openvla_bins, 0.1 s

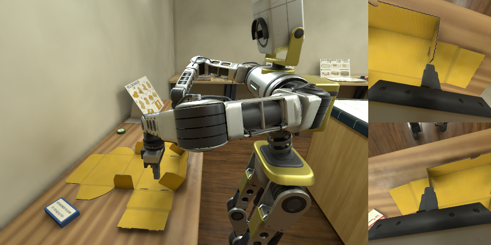R -22 73 865, 1 92 40, -11 40 -91, 0. L -99 192 658, 1 92 40, -10 40 -91, 0. Base. Camera 517, -1 -92 -40

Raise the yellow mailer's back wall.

121 128 129 128 128 128 0 123 119 124 128 128 128 1 128 128 128
